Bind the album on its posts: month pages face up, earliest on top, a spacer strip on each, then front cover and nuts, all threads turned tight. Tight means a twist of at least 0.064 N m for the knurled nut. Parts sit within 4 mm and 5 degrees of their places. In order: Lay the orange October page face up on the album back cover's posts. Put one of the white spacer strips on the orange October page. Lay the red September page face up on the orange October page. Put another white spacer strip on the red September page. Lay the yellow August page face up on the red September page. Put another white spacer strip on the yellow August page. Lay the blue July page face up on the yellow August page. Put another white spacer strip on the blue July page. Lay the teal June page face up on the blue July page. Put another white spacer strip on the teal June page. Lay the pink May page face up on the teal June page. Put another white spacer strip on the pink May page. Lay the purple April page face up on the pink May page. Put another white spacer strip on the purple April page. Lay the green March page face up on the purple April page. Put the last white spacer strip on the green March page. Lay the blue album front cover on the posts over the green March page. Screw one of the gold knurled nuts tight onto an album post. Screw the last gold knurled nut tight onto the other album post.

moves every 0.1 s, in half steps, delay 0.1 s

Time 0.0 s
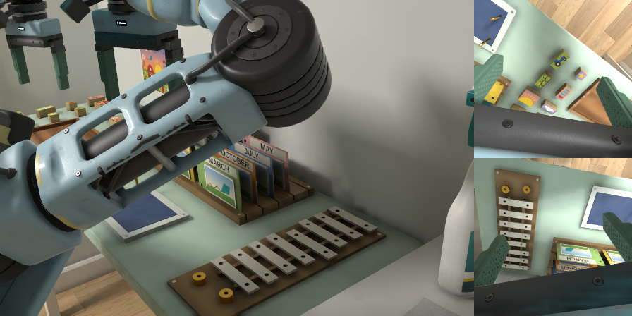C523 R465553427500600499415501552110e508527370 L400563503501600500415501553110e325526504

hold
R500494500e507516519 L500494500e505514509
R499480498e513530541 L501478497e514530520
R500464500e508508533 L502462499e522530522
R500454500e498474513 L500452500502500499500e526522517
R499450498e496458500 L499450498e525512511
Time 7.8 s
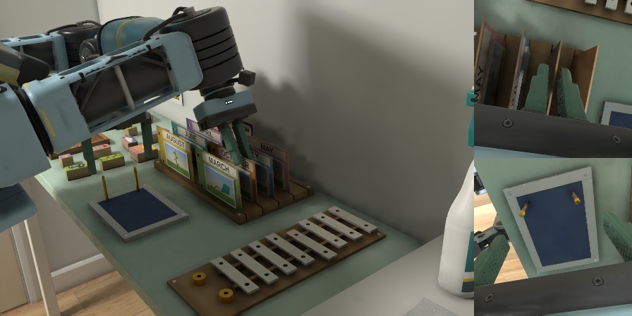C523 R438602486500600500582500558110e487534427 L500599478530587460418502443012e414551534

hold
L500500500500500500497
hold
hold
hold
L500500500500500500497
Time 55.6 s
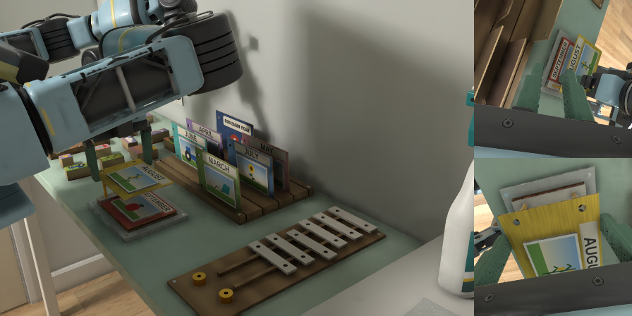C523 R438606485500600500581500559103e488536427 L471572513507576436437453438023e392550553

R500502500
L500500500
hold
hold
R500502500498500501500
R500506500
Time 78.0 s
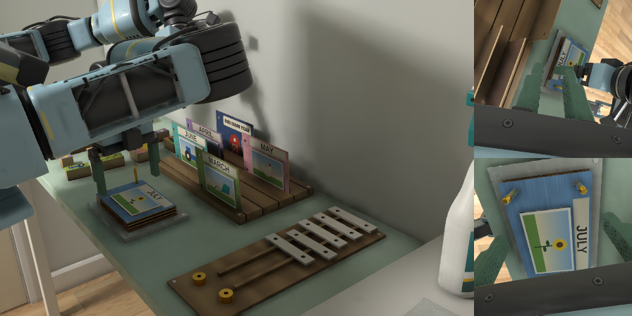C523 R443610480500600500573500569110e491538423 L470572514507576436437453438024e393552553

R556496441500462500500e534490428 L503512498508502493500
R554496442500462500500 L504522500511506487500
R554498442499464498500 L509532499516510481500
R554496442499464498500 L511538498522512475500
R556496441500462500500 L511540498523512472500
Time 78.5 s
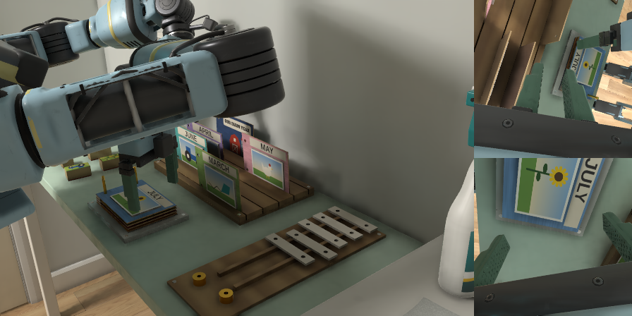C523 R459609463500600500544500590110e500537403 L472578513513582444429468437024e391553554

R556496441500462500500 L511538498523512472500
R554496442499464498500e511496417 L513536499522512475500
R555496444499464498500e505498420 L511532498519510477500
R558496444497462499500e503504419 L506524499513508483500
R560500448498462501500e497506425 L504514500508504490500
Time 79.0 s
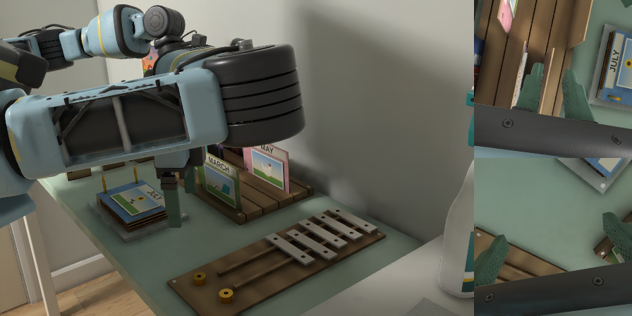C523 R474608447500600501510499600110e504537379 L475588513528586459419499442024e387556556

R565502454500462500500e494508429
R569504459499462498500e492506437 L500500500
R573504466499462498500
R576508471500462500500
R583510478500462500500
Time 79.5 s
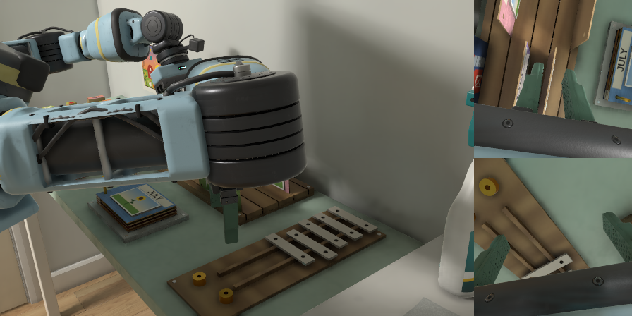C523 R492609436500600501474499596110e502540361 L475589513530587460418502443024e387558556

R584518485499464498500
R587520494499464498500
R578518498499470498500
R554512500499480498500
R530506503499488498500e501496506
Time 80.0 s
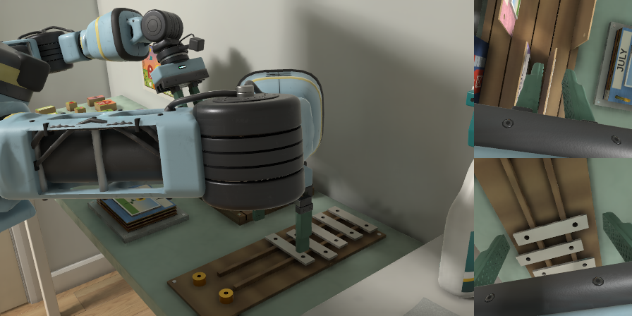C523 R514613433499600500446500584110e502544358 L476589513530587460418502443024e387558556

R513502502
hold
hold
hold
R499506503 L500510500
R499516503500498500500 L501524502
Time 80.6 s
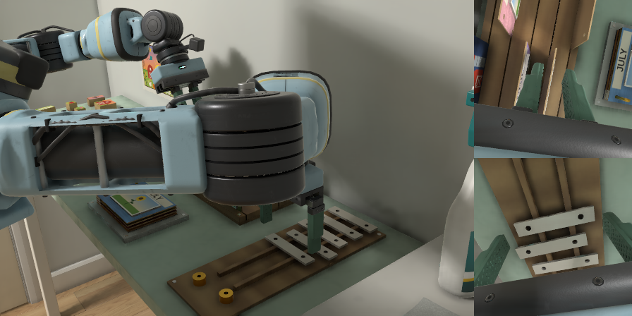C523 R517614433500600500442500582110e502543359 L475589513530587460418502443024e387557556

R500528500 L501536502
R500532500 L501540502
R500526500 L500534500
R500516500 L500522500
R499508498 L500510500
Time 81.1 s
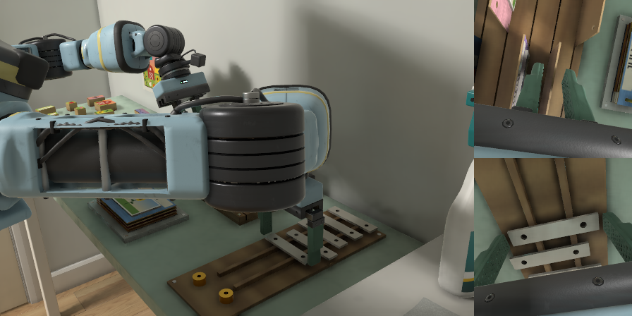C523 R517620434500600500442500581110e502546360 L476598513530587460418502443024e386562556

L500504500
hold
hold
R500500500500498500494 L500500500500500500494
hold
R500500500500500500494 L500500500500500500494
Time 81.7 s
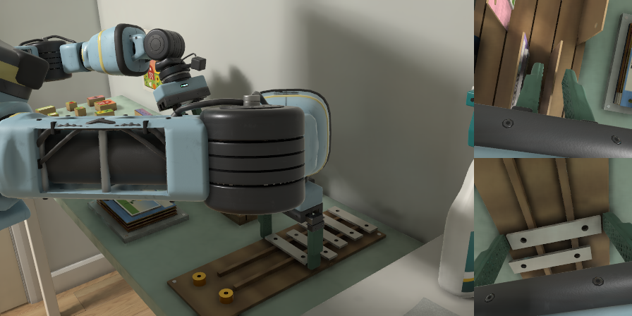C523 R517621433500600500441500581104e502546360 L476599513530587460418502442020e386563556

hold
R500500500500500500494 L500500500500500500495
hold
L500500500500500500497
hold
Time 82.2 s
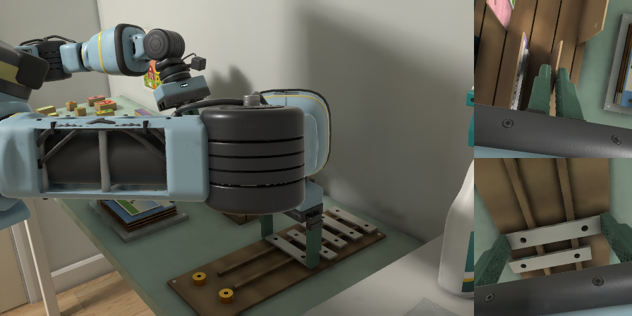C523 R517621433500600500441500581103e502546360 L476599513530587460418502442008e386563556

L500500500500500500497
hold
hold
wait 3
R500494500
R500486500
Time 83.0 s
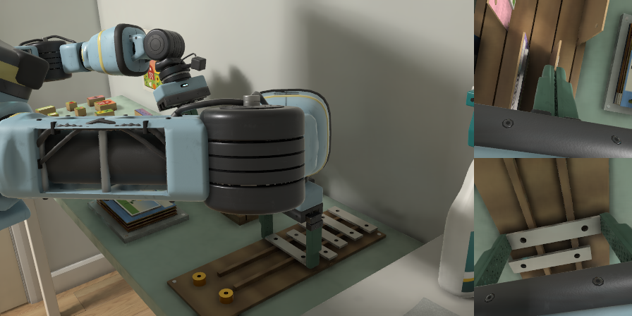C523 R517621433500600500441500581103e502546360 L476599513530587460418502442001e386563556

R491472501500504500500 L500496500
R478456499500508500500 L500488500
R454452497503518501500 L500470500e504478502
R421460496501528502500e495478484 L500450500
R404470499500534500500e497478495 L500432500e504480500
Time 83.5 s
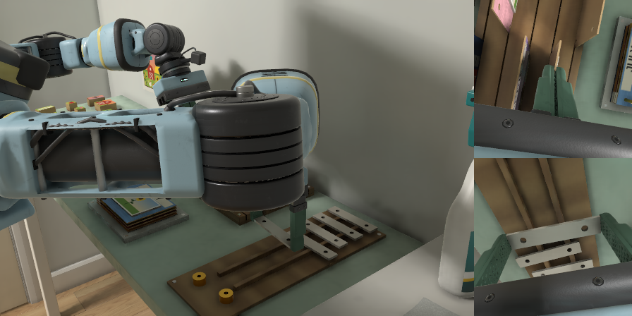C523 R509612433500600501450499587103e502543357 L476595513530587460418502442001e386560556

R407476509500538500500e501482509 L500418500e511460498
R415484518499538503500e504486530 L499414498
R423486530499538503500 L500406500
R429490541501538502500 L505420490496498505500
R433492547501538502500 L518438475488492514500
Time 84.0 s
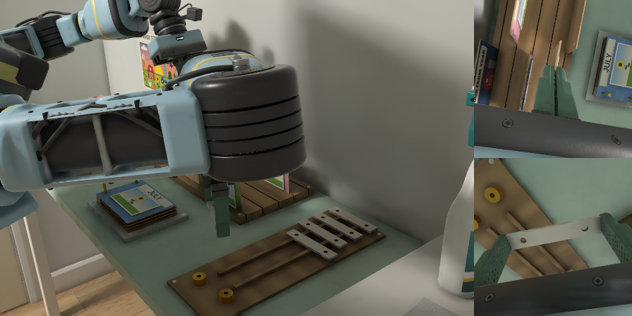C523 R486606438500600500483500599103e502538362 L475571513530587460418502442001e388549555

R438494551501538502500 L527462463483488522500
R443496553500536500500e503484575 L534480459479486524500
R443496557500538500500e497480584 L533490457478486525500
R444496559500538500500 L531494458479486524500
R444496559501538502500 L526496466484488519500
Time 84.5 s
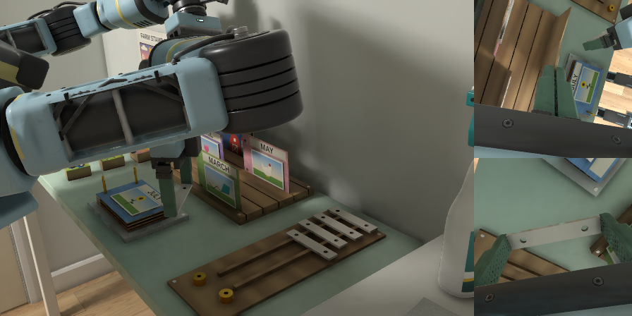C523 R469605452501600500519500598103e503535382 L483564502517583447428474436001e401544546

R444496559503538501500 L519494477489492513500
R444498559503538501500 L511498487493494509500
R445498561500538500500e476490580
R445498561500538500500e470486579
R444496559500536500500
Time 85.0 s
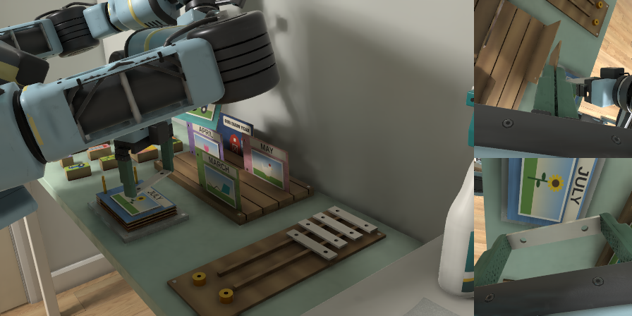C523 R454604469501600500553500585103e499533405 L487563497512580442435462434001e408544540

R443498557501536502500
R444498559501538502500
R448502557500534500500
R453508554502526499500
R466512541502516499500
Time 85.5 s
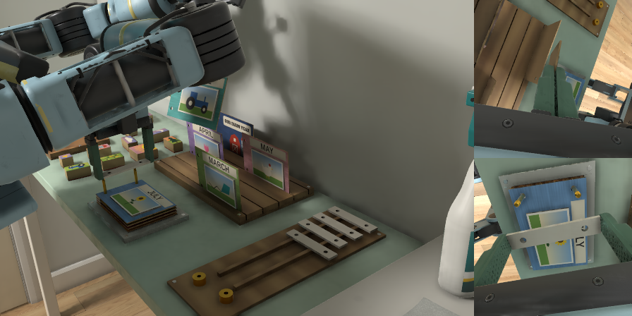C523 R439604485500600499578500563103e488532425 L487563497512580442435463434001e408544541

R479512524500508500500
R492508510
R499504503
hold
R500500500
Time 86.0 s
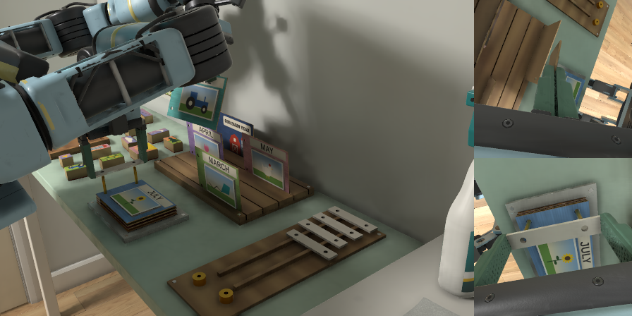C523 R435606490501600500581500559103e484534432 L487563497512580442435463434001e408544541

hold
R498502501501500502500
R498504501
R500510500
R500518500
R500520500
R500516500
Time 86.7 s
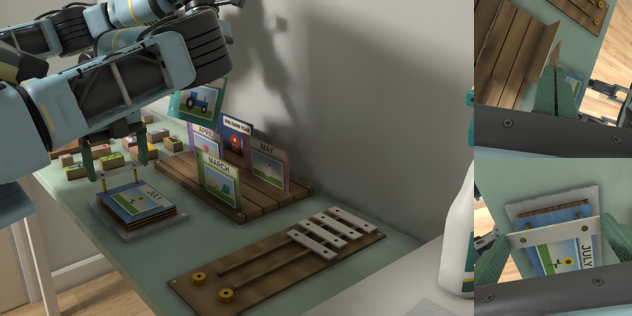C523 R435608490500600500581500559103e484536432 L487563497512580442435463434001e408544541

R500510500
hold
hold
hold
R500512500e498500501
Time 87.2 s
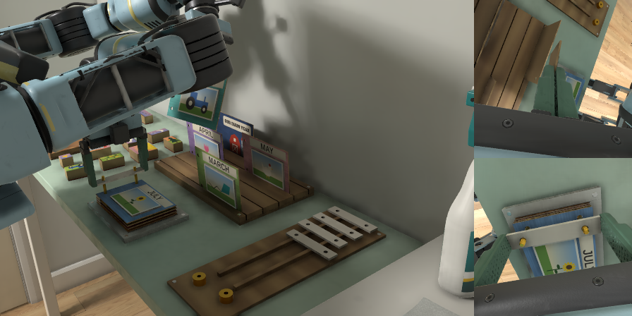C523 R435611490500600500581500559103e484537433 L487563497512580442435463434001e408544541

R500524500e499510503
R500530500e501512502
R500528500
R500516500
hold
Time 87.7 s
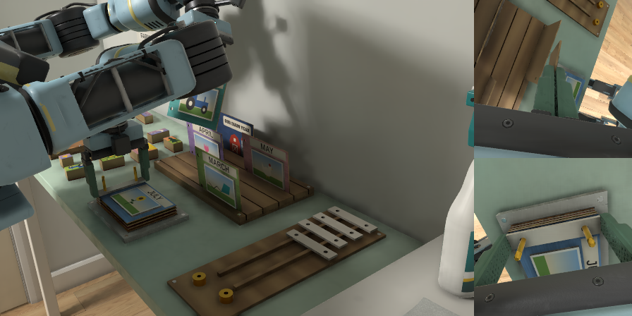C523 R435617490500600500581500559103e483539434 L487563498512580442435463434001e408544541

hold
R500502500500500500510
hold
hold
hold
R500496500
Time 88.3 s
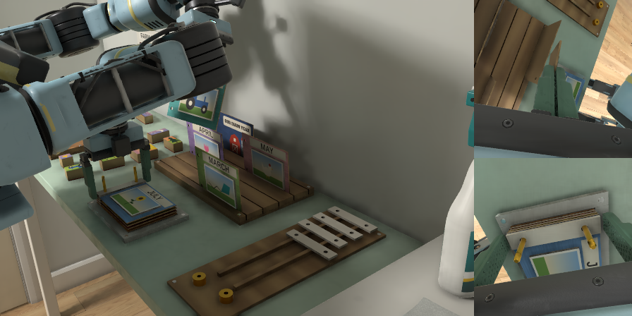C523 R435617490500600500581500559110e483540434 L487563497512580442435463434001e408544541

R500482500
R500462500 L499500498
R503436501503498493500 L491502493495502503500
R507418500506496483500 L484508489488504507500
R509418499510496473500 L470514481479506512500
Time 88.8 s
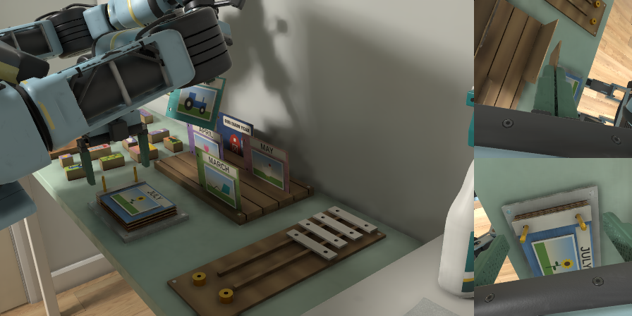C523 R436606490504600502580496559110e483535433 L485563496510579440435460436001e408544541

R510428501511494468500 L460520473472508519500
R513434502512494465500 L456520470468508521500e486540511
R513436502512494465500 L456518470469508519500
R512434500512494465500 L455520471469508519500
R512438500511494468500 L455520471468510521500
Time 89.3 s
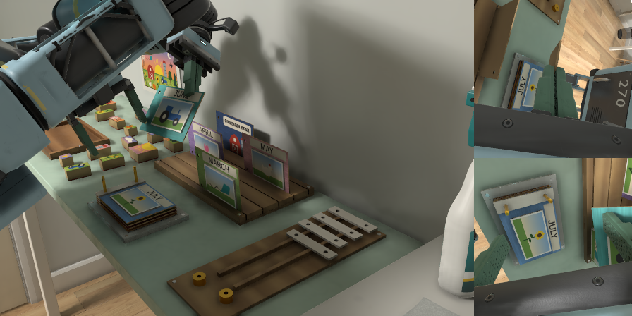C523 R439587490534593513571465562110e476516432 L475568489494561421439435455001e405554543

R509452499508494474500 L457518472468510521500
R505466501506496483500 L460516473472508519500
R503482501504498491500e494496501 L469514479479506515500
Re499504503 L480508486485504509500
L491504493491502505500
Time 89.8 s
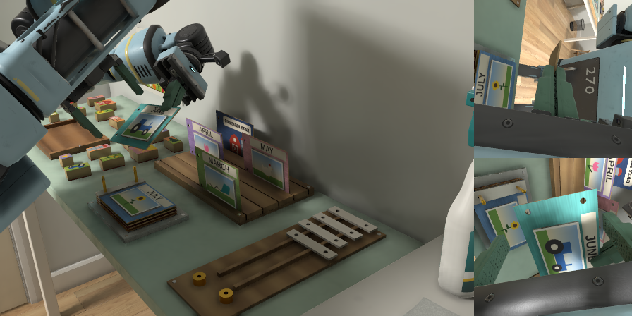C523 R440577490549585521561450561110e470507431 L464573483479537410450417478001e402568544

L497500499
hold
hold
R505508501
R509514504
R515522505
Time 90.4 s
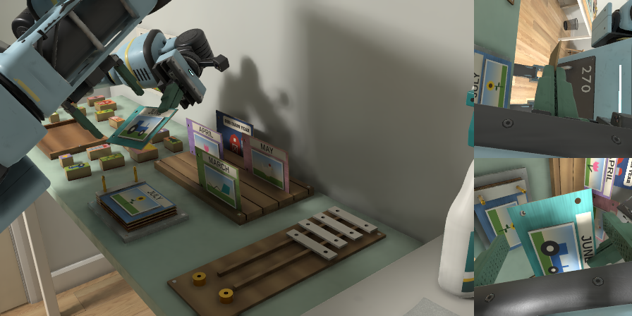C523 R441578490549585521561450561110e471508431 L463573482478535409451415480001e401570544

R516526507
R513522506
R507514503500498500500
R503506501
hold
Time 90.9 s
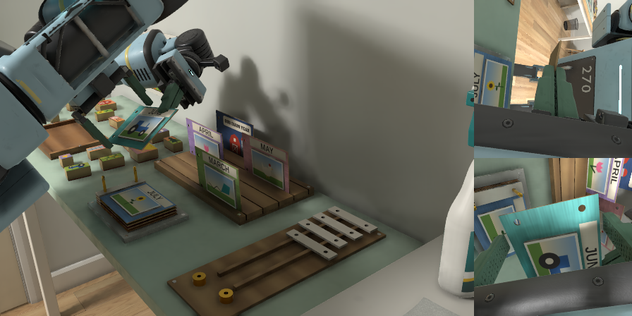C523 R444583491549585521561450562110e472511432 L463573482478535409451415480001e401570544

hold
hold
R500500500500500500494
hold
R500500500500500500494
hold
